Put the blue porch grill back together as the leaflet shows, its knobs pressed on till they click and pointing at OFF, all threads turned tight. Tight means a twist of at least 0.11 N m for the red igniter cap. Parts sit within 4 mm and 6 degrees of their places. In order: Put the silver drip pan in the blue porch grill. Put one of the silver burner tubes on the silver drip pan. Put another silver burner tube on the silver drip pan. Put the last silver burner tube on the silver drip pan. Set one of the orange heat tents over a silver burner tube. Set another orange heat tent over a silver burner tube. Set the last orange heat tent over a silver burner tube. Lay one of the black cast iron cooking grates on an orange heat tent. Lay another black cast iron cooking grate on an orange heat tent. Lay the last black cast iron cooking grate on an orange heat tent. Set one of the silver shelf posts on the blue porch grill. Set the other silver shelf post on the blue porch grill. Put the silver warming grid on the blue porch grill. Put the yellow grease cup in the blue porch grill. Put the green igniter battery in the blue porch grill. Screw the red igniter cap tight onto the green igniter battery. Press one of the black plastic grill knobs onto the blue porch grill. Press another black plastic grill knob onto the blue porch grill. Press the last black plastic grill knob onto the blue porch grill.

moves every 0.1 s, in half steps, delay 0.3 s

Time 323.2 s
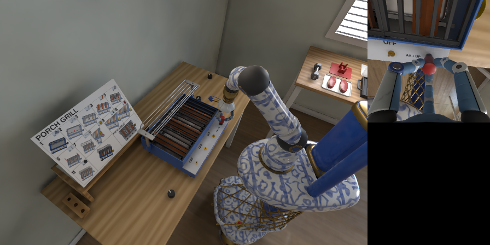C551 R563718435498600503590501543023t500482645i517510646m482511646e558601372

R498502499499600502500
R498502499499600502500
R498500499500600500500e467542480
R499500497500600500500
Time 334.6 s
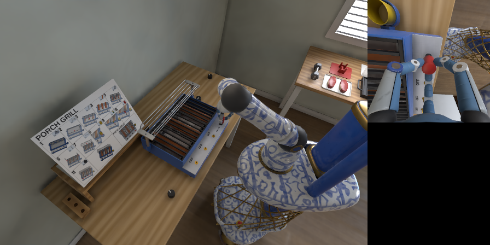C551 R564719435503600501540500408024t500481645i517510646m482510646e545617365

hold
R498496499
Rt500511495i482492491m516491491
Rt500504499i494497498m506497498
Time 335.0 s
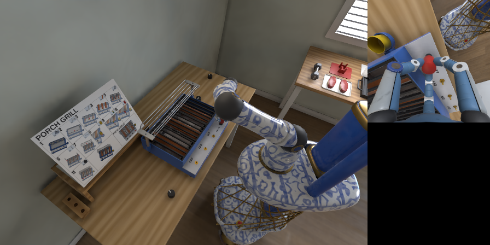C551 R564719435503600501505501400024t500481645i518509646m483510646e543620364

Rt500499500i501500500m499500500
Ri501501500m499501500
Rt500499499i501501499m498501499
Rt500498499i501501499
Rt500494500i504503499m495503500
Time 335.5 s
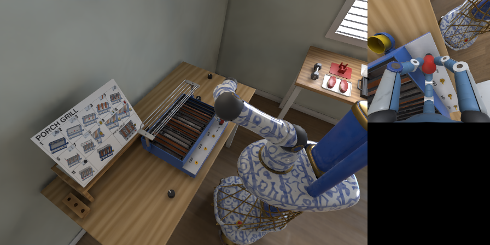C551 R564718435503600501505501400028t500479646i521510647m481511647e543620364

Rt500493501i505504500m494503501
Rt500495501
Ri502502500
hold
hold
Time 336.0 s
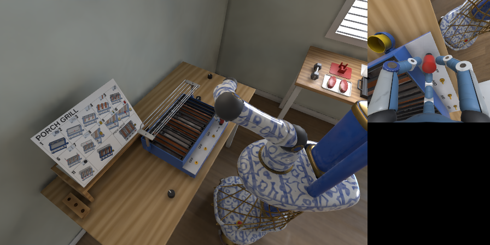C551 R564718435503600501506501400039t500472646i524513647m477514647e543619364

R500500500500478500500
R500500500498452499500
R502500501496426498500e512480507
R502500501496406498500
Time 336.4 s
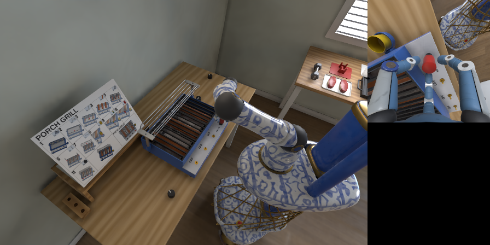C551 R564718435503600502512501401042t500471646i526515646m475514647e543619364

R500500500496396498500
R500498500496396498500
R500498500496394498500e526466515
R500500500496394498500
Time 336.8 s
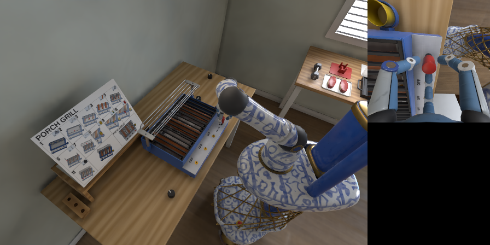C551 R564719435504600501562499422042t500471646i526515646m475514647e546615366

R500500500496394498500
R502500501496394498500
R500498500496394498500
R500498500496396498500e533474520
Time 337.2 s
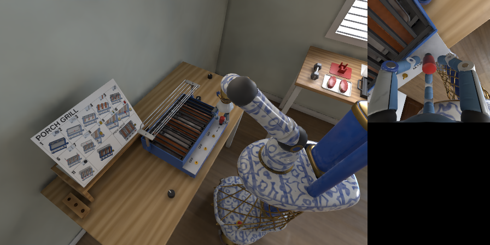C551 R564719435504600501600496499042t500471646i526515646m475514647e554606371

R500500500496396498500
R500500500496394498500
R500500500494394498500
R500500500494394498500
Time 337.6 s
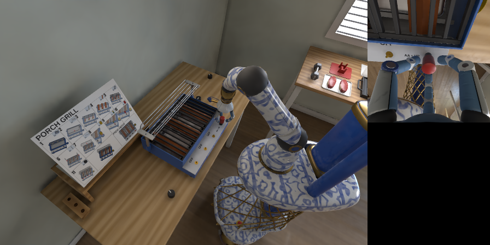C551 R564719435504600502571496571042t500471646i526515646m475514647e561599376

R500500500496394498500
R500502500494394498500e526488522
R500502500494396498500i504499501
R498502499494394498500i504499501
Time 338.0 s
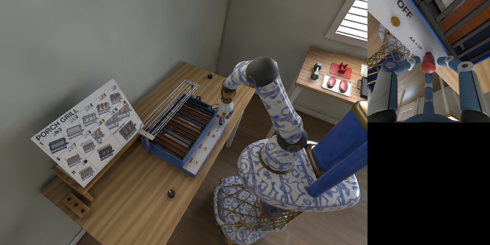C551 R564718435503600502498498600040t500471646i522515646m475514647e569594381

R500502500494394498500i504500501
R500500500494394498500i501500500
R500498500496394498500i499501500
R500500500496396498500
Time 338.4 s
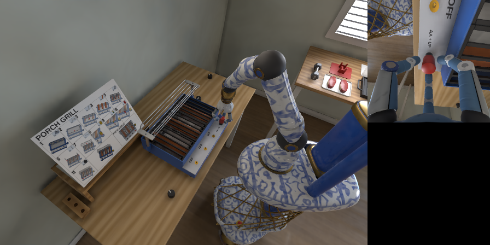C551 R564718435503600502435501576041t500471646i526514646m475514647e574592384

R500500500496396498500
R500500500496396498500
R500500500496394498500
R498502499494394498500e514498512
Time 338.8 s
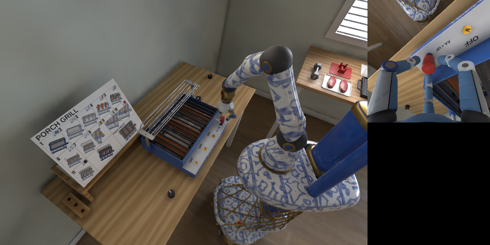C551 R564718435503600502400503497041t500471646i525515647m475514647e581590390

R498502499495394496500m499504500
R499502497495394496500
R501504498494394498500m498505500
R502502501494396498500m499502500
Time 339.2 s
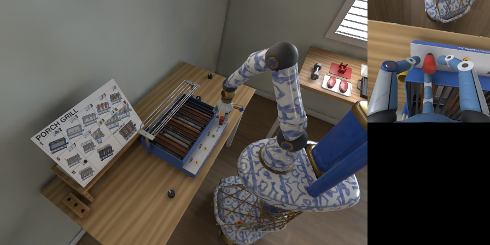C551 R564718435503600502432504426040t500471646i525515647m476512646e585589392

R500500500496396498500m500499500
R500500500496402498500
R500500500498438499500
R500498500500478500500
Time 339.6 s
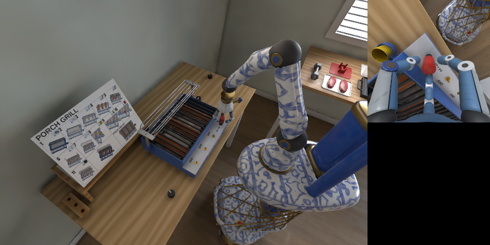C551 R564718435504600502505501400042t500471646i525515647m475516646e590589396

hold
hold
Rt500502500i498498500m502499500
Rt500505500i496497500m504498500
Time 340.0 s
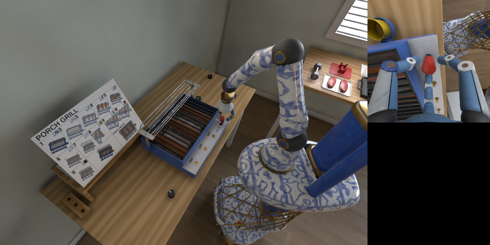C551 R564718435504600502532501405042t500471646i525515647m475514646e591589397

hold
Rt500505500i496498500m504498500
Rt500505500i496498500m504498500
Rt500505500i496498500m504498500
Rt500502500i496498500m504498500
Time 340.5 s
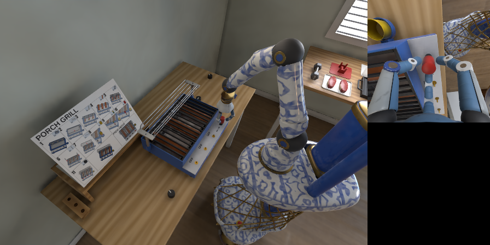C551 R564718435504600502532501405035t500475646i522513647m478513646e591589397

Rt500499500i498499500m499500500
Rt500507497i492495496m508495496
Rt500514494i484491492m516491492
Rt500516493i482490490m519489490
R500500500t500512495i486492493m514492493
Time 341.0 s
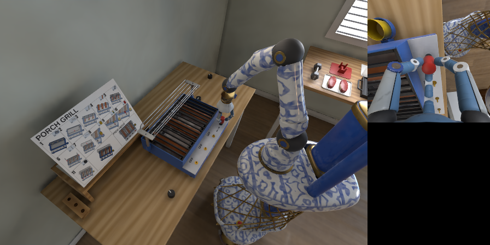C551 R564718435504600502532501405024t500480646i517510646m482511646e591589397

hold
Rt500512494i486491492
Rt500513494m515491492
R500500500500504500500i485490491
R500500500500520500500m516490492
R500500500500542500500t500514494i484490491
R500500500502570501500t500512495i486492493m513490493
R500500500504592502500
R500500500506602502500t500513494i484493492m514489492
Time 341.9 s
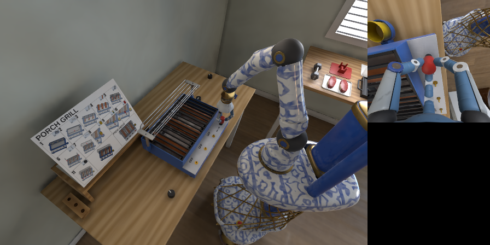C551 R564718435504600502526501403024t500480646i518509646m483511646e591589397

R500500500504602502500t500515493i482492491m516488491
R500500500504602502500t500516492i480490489m518487489
R499500502504602502500t500517491i480490488m519486488e472504480
R499500502504602502500
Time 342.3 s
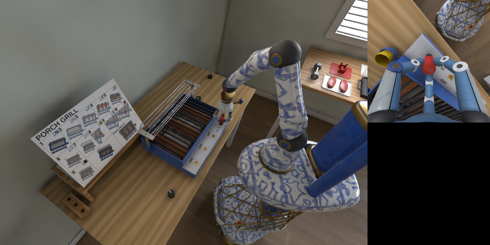C551 R564718435503600502455503411024t500480646i518509646m483511646e587590394

R499498502504602500500t500517492
R499498502504602500500
R499500502506602502500
R499500502506602502500m518485489
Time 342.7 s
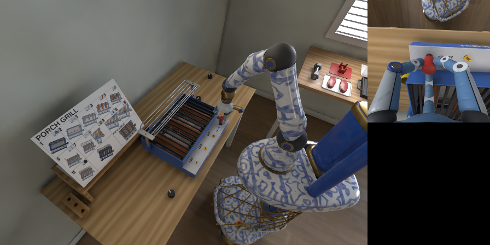C551 R564719435503600501406504466024t500481646i517509646m483511646e581590390

R499498502504602502500
R499498502504602502500
R501498503504602502500
R502498501504602502500
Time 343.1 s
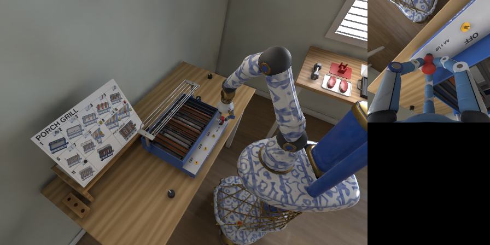C551 R564719435503600501409503541024t500480646i517509645m483511646e576592387

R502498501506602500500e467512475
R502500501504602500500
R500500500504602502500
R502498501506602502500i480491490m518485488
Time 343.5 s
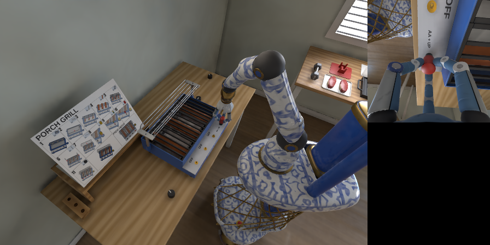C551 R564719435503600501454501589024t500480646i517509645m482510646e573593384

R502498501504602500500
R502498501504602502500
R502498501504602502500e465526475
R502498501504602500500
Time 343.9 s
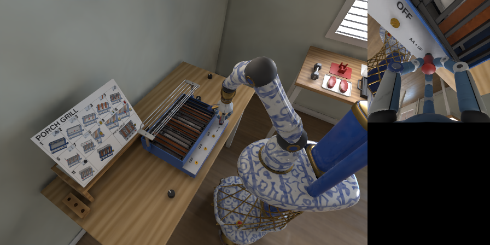C551 R564719435503600501529498596024t500480646i517509645m482510646e566596379

R500500500504602500500
R501498498504600502500
R501498498504602502500i482489489m520486487
R501498498504602500500
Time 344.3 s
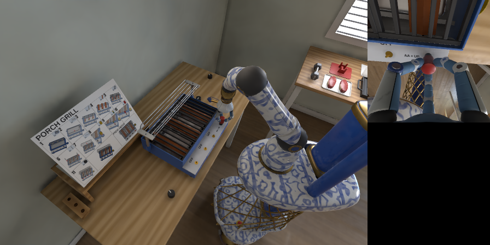C551 R564719435504600501592496540024t500480646i516510646m482510646e556603373

R500498500504602500500
R500498500504602502500e468538478
R500498500504594502500t500514493i483492491m515486490
R500498500502560501500t500513494i484495492m512486491
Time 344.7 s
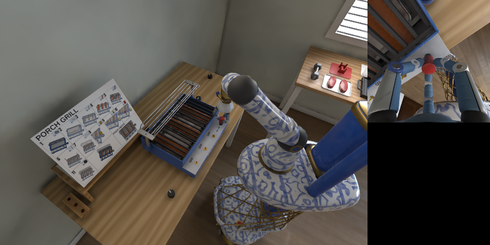C551 R564719435504600501594497465024t500480646i517509646m482510646e550610369

R500498500t500514494i480495491m512483491
Rt500516492i478494489m514481489
Rt500517492i477494488m515481488
Rt500513494i483494492m513488492
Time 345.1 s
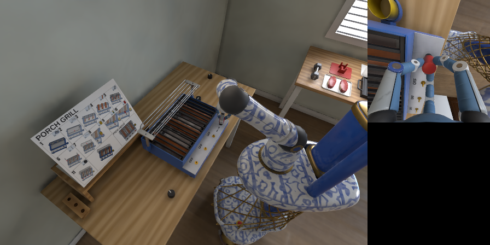C551 R564719435503600501562499422024t500481646i519507646m484513646e546615367

Rt500504498i494498498m504495498
Rt500499500i501500500m499500500
Rt500499500i501501500m499500500
Rt500498500i501501500m498500500
Rt500498500i501501500m498500500
Rt500494500i504504500m494502500
Rt500494500i504505500m493502500
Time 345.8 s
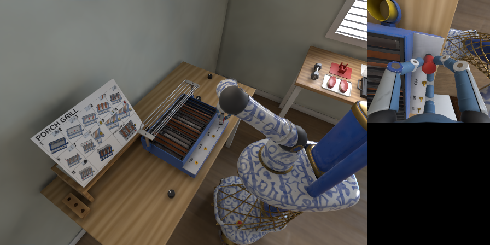C551 R564719435503600501562499422029t500478646i521508647m482514646e546614366

Rt500495500m495501500
Ri501503500m497499500
hold
hold
R498468499t500494500i505503500m495503500
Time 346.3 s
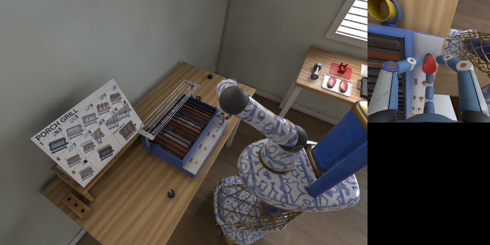C551 R564719435503600501562499421041t500472646i525513647m476515646e546614366

R492438492500494500500t500493500i506504500m493504500
R474438463500468500500t500494500
R450454432499438497500i503502500
R434476410497416497500
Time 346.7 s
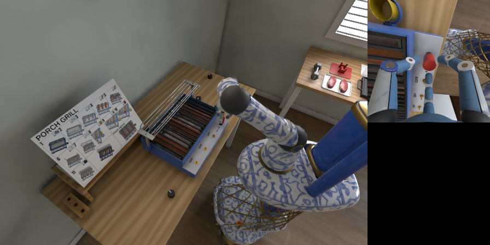C551 R563712435503600501563499423049t500467646i528516647m472516646e549611363

R427492400494406498500
R423500399494402498500e545474434
R423500399496402498500e543478444
R425502399496404498500e541480459
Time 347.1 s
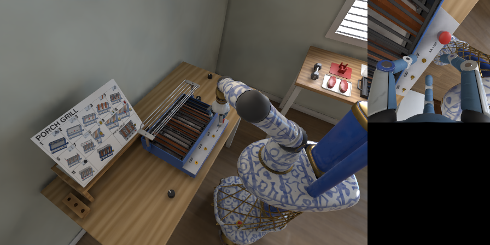C551 R550706417504600502595497469056t500464646i531518647m469518646e559603346

R430502404494408500500e536484470
R442500422494424500500
R454500438496442500500
R465500453497456501500
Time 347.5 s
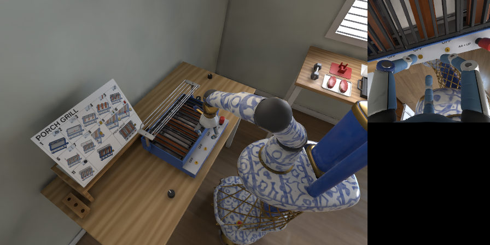C551 R534707395504600502592495540056t500464646i531518647m469518646e567599336

R469500459498462499500
R461504449496452498500
R448510433496436498500
R438522416496420500500
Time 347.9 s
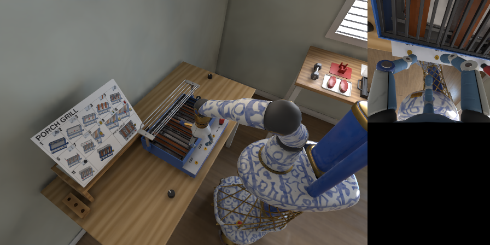C551 R526707383504600502570496571056t500464646i531518647m469518646e570598333

R433532407496410500500
R431544406496408500500
R431556406496410498500e461544479
R432562409496412498500e456552480
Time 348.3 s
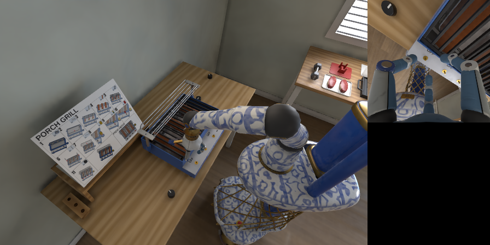C551 R515710368504600502529497596056t500464646i531518647m469518646e569600332

R435566412496416500500e456556486
R443568422494426500500e459556489
R456568439496440500500
R475566466497464501500
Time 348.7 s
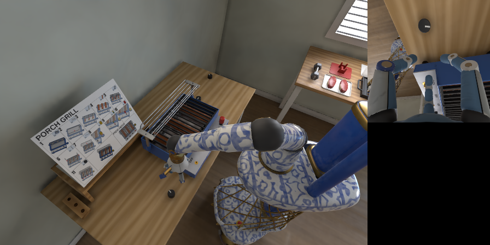C551 R499724346504600503456499590056t500464646i531518647m469518646e559612327

R491560490
R500540500
R501520503499500502500
hold
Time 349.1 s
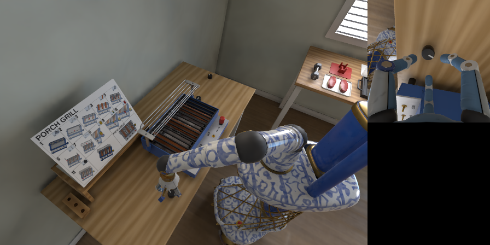C551 R493738337504600502431501573056t500464646i531518647m469518646e551623325

R499502502
hold
hold
hold
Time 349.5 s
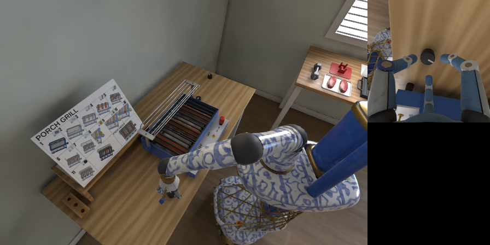C551 R493741337504600502431501573056t500464646i531518647m469518646e551624325

R504508495498504506500
R505518493497506507500
R504530495498504506500
R503538499
R500526500
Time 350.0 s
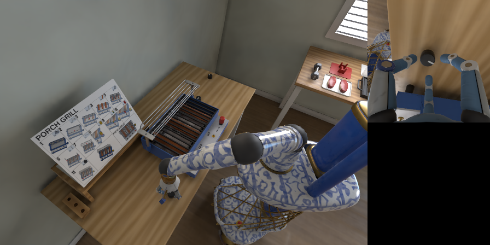C551 R493742336501600501433500574056t500464646i531518647m469518646e551624325

hold
hold
Rt500503500i497498500m502499500
Rt500505500i495497500m504498500
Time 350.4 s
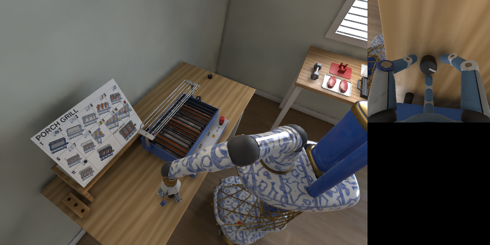C551 R493748336500600500434500575056t500464646i531518647m469518646e549627325

hold
Rt500505500i495497500m504498500
Rt500505500i495497500m504497500
Rt500505500i495497500
Rt500505500i495497500m504498500
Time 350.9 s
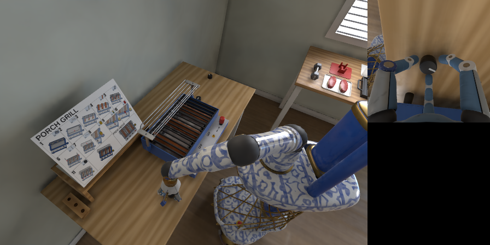C551 R493748336500600500434500575047t500469646i527515647m472517646e549627326

Rt500505500i495497500m504498500
Rt500499500i499500499m504498500
Rm504498500
Rt500518492i478487488m519489490
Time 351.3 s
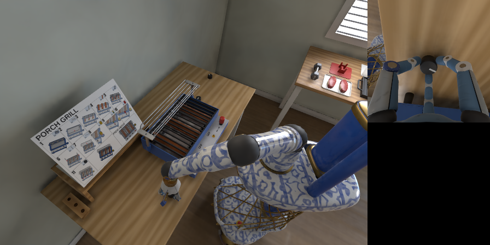C551 R493748336500600500434500575037t500474647i522513647m475514646e549627326

Rt500533482i461477471m536479474
Rt500533481i461478470m536479472
Rt500531482i463478471
Rt500530483
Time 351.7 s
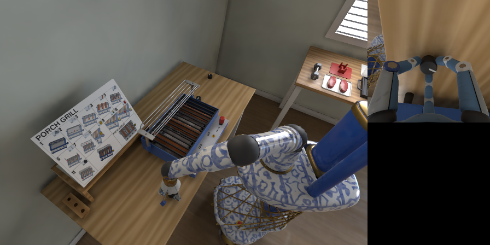C551 R493748336500600500434500575033t500475646i521512646m479512646e549627326

hold
hold
R500470500
R502438501
R511410511500498500500
